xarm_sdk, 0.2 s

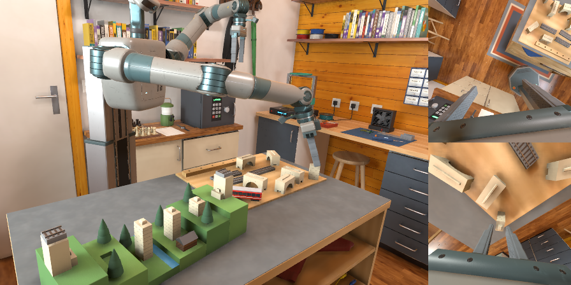R 843 0 82, 34 5 -94, -13 99 0, 35. L 388 401 435, 0 0 -100, 0 -100 0, 128. Base. Camera 835 -1153 470, -32 90 -29, 94 35 4
right.set_servo_cartesian([843.0, -0.5, 82.2, 179.9, 20.3, -172.7])
right.set_gripper_position(234)
left.set_servo_cartesian([387.6, 400.5, 434.9, 179.9, 0.0, 0.0])
left.set_gripper_position(850)
base.move(0.0, 0.0, 0.0)

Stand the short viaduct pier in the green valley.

right.set_servo_cartesian([843.2, -0.6, 59.7, 180.0, 20.4, -172.7])
left.set_servo_cartesian([387.7, 400.7, 434.9, 179.8, 0.0, 0.0])
base.move(-0.1, 0.0, 0.0)
